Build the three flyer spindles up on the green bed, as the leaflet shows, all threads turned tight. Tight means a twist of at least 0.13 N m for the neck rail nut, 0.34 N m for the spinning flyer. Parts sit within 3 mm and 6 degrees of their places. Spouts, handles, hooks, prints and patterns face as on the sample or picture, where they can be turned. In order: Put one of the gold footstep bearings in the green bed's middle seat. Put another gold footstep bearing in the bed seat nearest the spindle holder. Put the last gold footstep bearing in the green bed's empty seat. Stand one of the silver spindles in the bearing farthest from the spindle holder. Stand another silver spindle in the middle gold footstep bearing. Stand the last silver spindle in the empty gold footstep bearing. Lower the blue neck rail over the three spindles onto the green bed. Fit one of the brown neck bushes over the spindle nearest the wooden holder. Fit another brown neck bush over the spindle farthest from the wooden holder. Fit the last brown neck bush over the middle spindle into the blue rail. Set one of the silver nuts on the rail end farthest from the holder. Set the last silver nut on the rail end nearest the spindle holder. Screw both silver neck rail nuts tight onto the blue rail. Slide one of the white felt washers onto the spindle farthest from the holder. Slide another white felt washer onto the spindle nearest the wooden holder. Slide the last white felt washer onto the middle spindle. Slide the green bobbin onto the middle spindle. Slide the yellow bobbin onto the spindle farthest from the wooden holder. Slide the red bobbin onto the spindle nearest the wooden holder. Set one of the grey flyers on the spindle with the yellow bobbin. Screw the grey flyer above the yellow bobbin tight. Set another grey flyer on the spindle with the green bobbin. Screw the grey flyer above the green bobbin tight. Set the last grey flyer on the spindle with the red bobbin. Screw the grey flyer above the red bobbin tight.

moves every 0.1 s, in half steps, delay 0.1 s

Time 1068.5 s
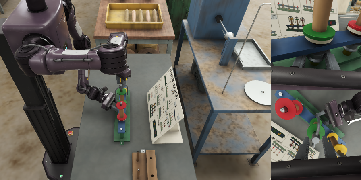C546 R486717464500600500415500553030e483616397 L489769463589525462461499408038e420699540

R500498500500392500500
R498498501500392500500
R498498499500392500500
R498500499500392500500
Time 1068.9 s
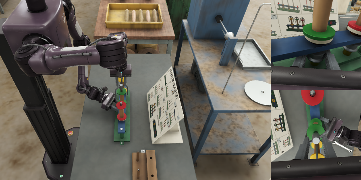C546 R486717464500600500403500475030e482611399 L489769463589525462461499408038e420699540

R496500501500394500500
R498498499501394498500e492468514
R498498499502392501500
R498498499500392500500
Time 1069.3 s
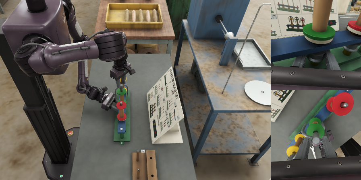C546 R486717464500600500452500412030e481605402 L489769463589525462461499408038e420699540

R498498499500394500500e490470522
R496498501500394500500
R498498501502392501500
R498500499502392499500e488472524
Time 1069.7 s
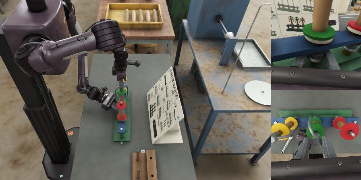C546 R486717464499600500531500405030e479599407 L489769463589525462461499408038e420699540

R499500498501392498500
R498498499500394500500
R498498501500394500500e490484516
R498498499500392500500e497498503
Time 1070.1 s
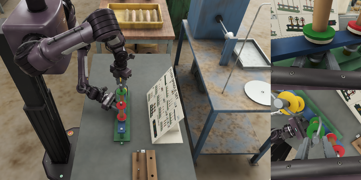C546 R486717464500600500590500457030e476593412 L489769463589524462461499408038e420699540

R496498499500392500500e502504499
R498498499500392500500e499500502
R498500499500392500500e502504501
R498500499500392500500
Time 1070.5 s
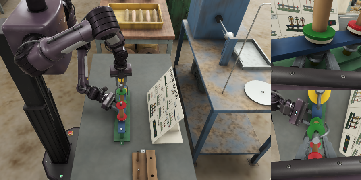C546 R486717463500600499593500537030e476594412 L489769463589525462461499408038e420699540

R498500499500394500500e499498502
R496500501500394500500
R498502499500420500500
R498500499500464500500
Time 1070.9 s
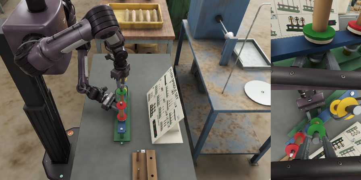C546 R486717464500600499547500588030e475592413 L489769463589525462461499408038e420699540

hold
R498498499500500500470
hold
hold
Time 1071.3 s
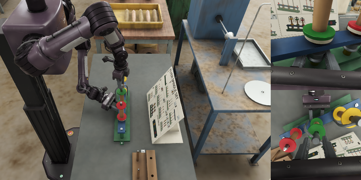C546 R486717464500600499532501595030e474591414 L489769463589525462461499408038e420699540

hold
hold
hold
hold
R498500499500528500500
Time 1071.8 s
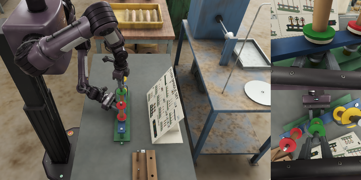C546 R486717463500600499532501595020e474591414 L489769463589525462461499408038e420699540

R498500499500572500500
R498500499500598500500
R498500499500604500500
R498500499500606500500
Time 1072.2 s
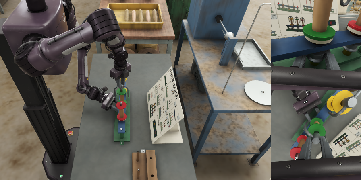C546 R486717464500600499583501556020e477597409 L489769463589524462461499408038e420699540

R498500499500606500500
R498500499500606500500
R498500499501606498500
R498500499499606498500e510528484
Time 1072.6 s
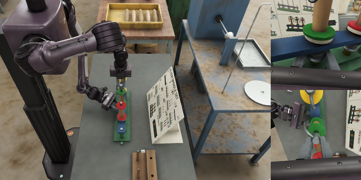C546 R486717464499600500598501479020e480604403 L489769463589524462461499408038e420699540

R498500499498606499500
R498500499498606499500 L498498501
R498500499499606498500e506526485
R498500499499604498500
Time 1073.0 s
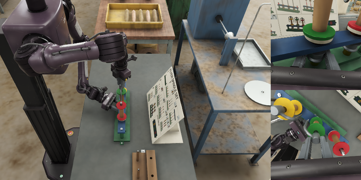C546 R486717464499600500561501421020e482609400 L489769463589524462461499408038e420699540

R498500499498604499500
R498500499498606499500
R498500499498606499500e504522493
R498500499498606499500
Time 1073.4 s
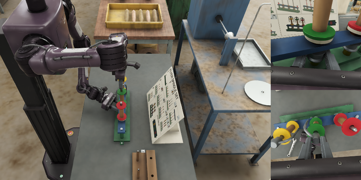C546 R486717464500600501476501403020e483616396 L489769463589525462461499408038e420699540

R498500499498606501500
R498500499498606501500e502508501
R496500499498606501500e501498504
R496500499498604501500e501506502
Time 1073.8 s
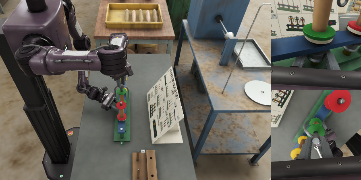C546 R486717464500600501414501450020e483619396 L489769463589525462461499408038e420699540

R496500499498606501500e501502504
R496500499499606502500
R496500499499606502500e500500506
R498500499500606500500e500498506
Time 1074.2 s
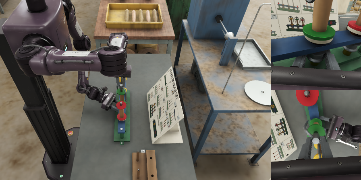C546 R486717464501600500402501517020e483620395 L489769463589525462461499408038e420699540

R498500499500606500500e499498502
R498500499500606500500e499498502
R498500499500604500500
R498500499498578499500
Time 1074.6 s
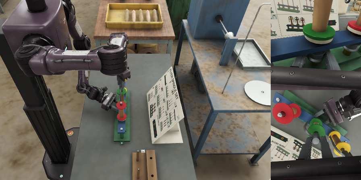C546 R486717464500600500452500588020e483620396 L489769463589524462461499408038e420699540

R498500499498536499500
hold
hold
R498500499499500498510
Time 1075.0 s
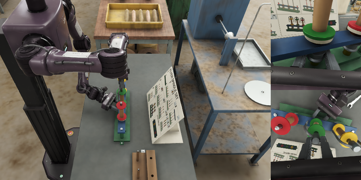C546 R486717464500600500467500594020e483622395 L489769463589524462461499408038e420699540

hold
hold
hold
hold
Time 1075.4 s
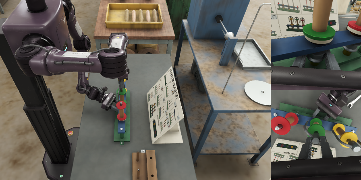C546 R486717464500600500467500594028e483622395 L489769463589524462461499408038e420699540

hold
R498498499500488500500
R498496499500450500500e498480506
R498496499500412500500
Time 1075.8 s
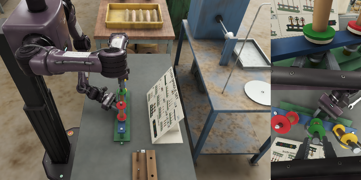C546 R486717463500600500452500588030e483620396 L489769463589524462461499408038e420699540

R496496501500398500500
R496498501500398500500e497474510
R498498501500398500500
R500498500500398500500e496470509
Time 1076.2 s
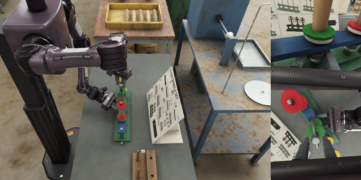C546 R486717464500600500404500529030e483614398 L489769463589524462461499408038e420699540

R498500499500398500500
R498498501500398500500
R496498501500398500500e494472515
R498498499501400498500
